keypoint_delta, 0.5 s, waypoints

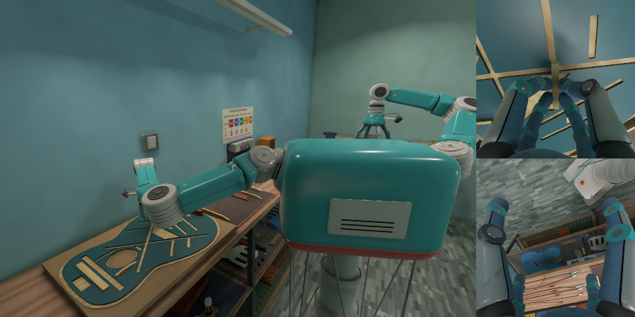R 592 210 959, 0 100 0, -99 0 14, 126, tips 0 -73 123, 72 0 123, 0 72 123, -72 0 123. L -356 469 785, 0 100 1, -76 0 65, 12, tips 0 13 124, 13 0 124, 0 -13 124, -13 0 123. Base. Camera 556, 0 28 96, 100 2 0

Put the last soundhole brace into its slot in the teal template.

R500500500 L421512382502499481493499519t500496498i496501498m500504498r503501499 B500500500
